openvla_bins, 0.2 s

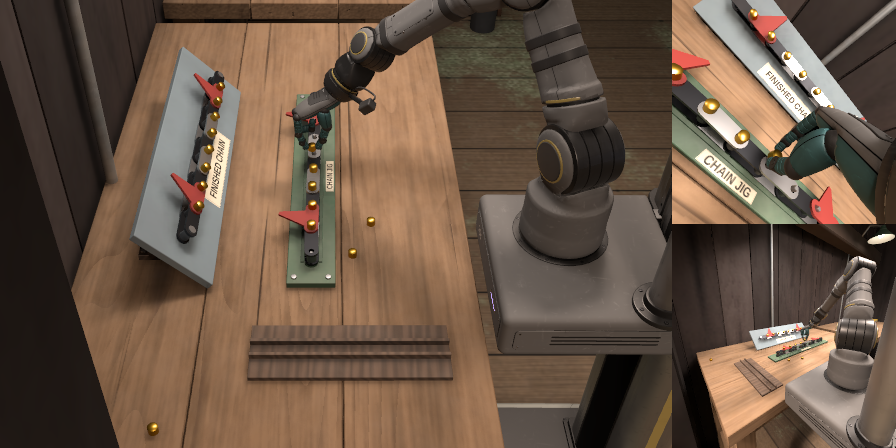R -45 -146 1517, -1 74 67, -100 0 -1, 4, tips 13 27 105, 13 49 106, 6 37 55. Base. Camera 984, 0 -74 -67

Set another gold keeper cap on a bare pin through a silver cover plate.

128 127 129 128 128 128 0 128 128 128 128 128 128 128 128 128 128 128 128
